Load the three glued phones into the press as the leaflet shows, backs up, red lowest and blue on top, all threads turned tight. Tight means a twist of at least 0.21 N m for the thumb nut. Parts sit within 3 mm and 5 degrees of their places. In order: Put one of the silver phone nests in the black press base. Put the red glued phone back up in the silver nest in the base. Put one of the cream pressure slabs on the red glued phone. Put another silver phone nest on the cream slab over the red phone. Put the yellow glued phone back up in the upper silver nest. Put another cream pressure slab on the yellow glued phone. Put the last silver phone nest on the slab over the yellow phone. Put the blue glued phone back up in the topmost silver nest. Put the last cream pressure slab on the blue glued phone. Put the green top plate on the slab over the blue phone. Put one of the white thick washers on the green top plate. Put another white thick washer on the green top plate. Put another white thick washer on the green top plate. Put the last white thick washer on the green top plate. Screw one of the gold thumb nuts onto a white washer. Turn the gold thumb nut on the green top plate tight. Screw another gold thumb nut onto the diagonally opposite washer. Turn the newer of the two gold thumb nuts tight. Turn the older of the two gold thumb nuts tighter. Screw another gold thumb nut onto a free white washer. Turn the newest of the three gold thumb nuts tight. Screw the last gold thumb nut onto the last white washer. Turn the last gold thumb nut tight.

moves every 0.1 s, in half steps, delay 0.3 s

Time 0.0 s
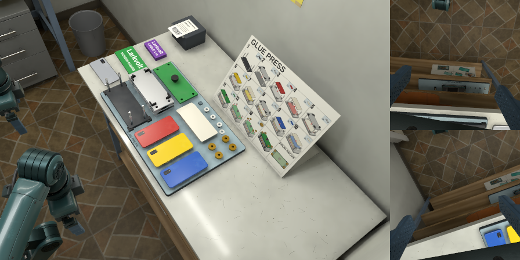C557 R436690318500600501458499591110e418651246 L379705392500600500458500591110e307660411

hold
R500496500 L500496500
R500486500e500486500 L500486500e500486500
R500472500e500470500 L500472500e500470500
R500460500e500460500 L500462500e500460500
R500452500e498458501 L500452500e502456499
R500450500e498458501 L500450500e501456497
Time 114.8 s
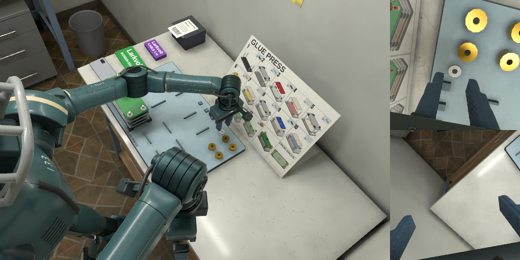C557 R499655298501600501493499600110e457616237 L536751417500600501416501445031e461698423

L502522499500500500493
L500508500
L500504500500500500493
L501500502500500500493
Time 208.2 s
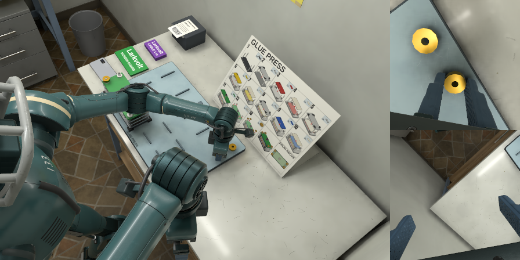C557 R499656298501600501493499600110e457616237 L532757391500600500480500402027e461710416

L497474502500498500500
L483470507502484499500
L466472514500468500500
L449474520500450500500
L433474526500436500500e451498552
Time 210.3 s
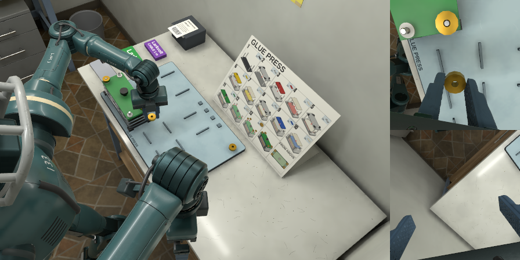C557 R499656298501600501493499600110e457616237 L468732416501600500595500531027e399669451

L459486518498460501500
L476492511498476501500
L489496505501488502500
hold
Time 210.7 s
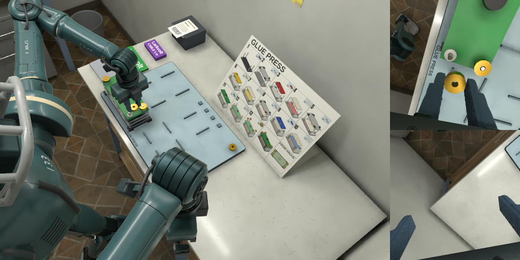C557 R499656298501600501493499600110e457616237 L455728421501600500574499568027e386653445

hold
hold
hold
L500512500500496500500
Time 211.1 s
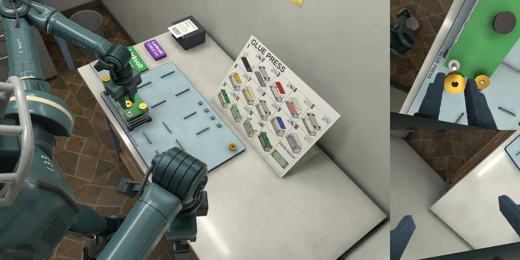C557 R499656298501600501493499600110e457616237 L452726422500600500565500576027e383649443

L498524501500492500500
L497534499498488501500
L497536499498488501500
L499530498500492500500
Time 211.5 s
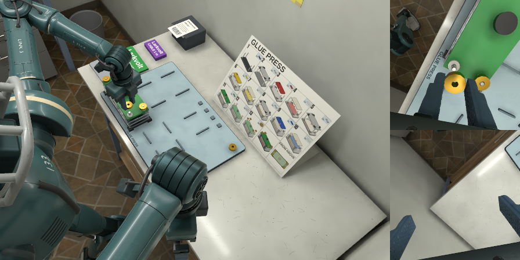C557 R499656298501600501493499600110e457616237 L452728422500600500564500577027e383649443

L500520500
L500516500
L500514500500508500500
L500508500500548500500
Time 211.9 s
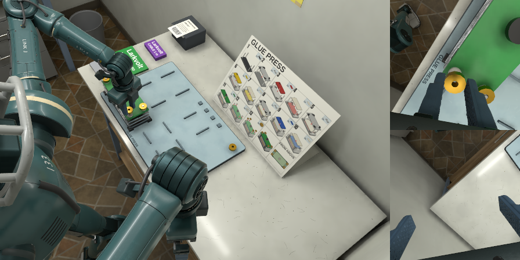C557 R499656298501600501493499600110e457616237 L451735422499600500558501581027e386651444

L500502500500592500500e497508502
L500500500500612500500
L500500500500616500500
L500500500500618500500
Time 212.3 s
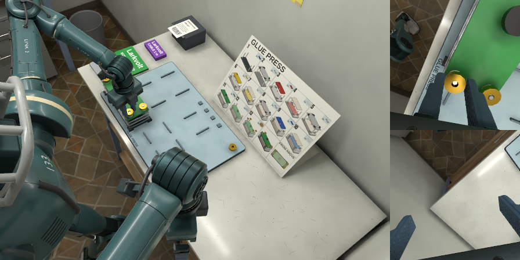C557 R499656298501600501493499600110e457616237 L451737422500600500577501564027e387652445

L500500500500616500500
L500500500500616500500
L500500500500616500500
L500500500500616500500
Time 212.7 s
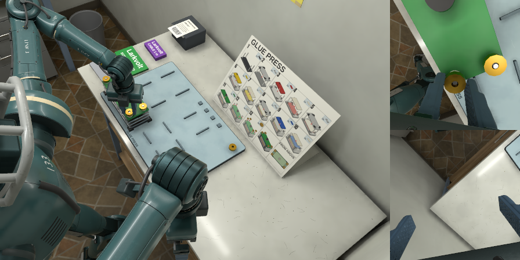C557 R499656298501600501493499600110e457616237 L451737422500600500598500481027e386653445

L500500500499616498500e496506501
L500500500499616498500
L500500500500616500500
L500500500500618500500
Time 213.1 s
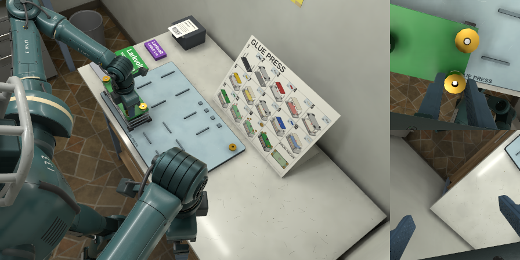C557 R499656298501600501493499600110e457616237 L451737422500600500548500412027e386653445

L498500501500616500500
L498500501500616500500
L498500501500616500500
L500500500500618500500
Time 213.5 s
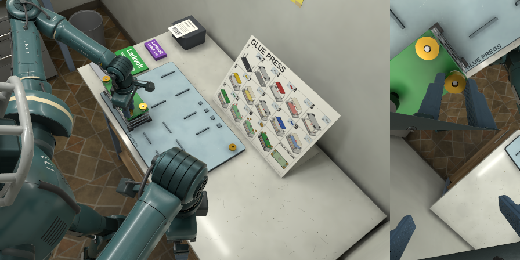C557 R499656298501600501493499600110e457616237 L451738422500600500462500407027e386654446

L500500500500618500500
L500500500500618500500e497508502
L500500500500618500500
L500500500500616500500
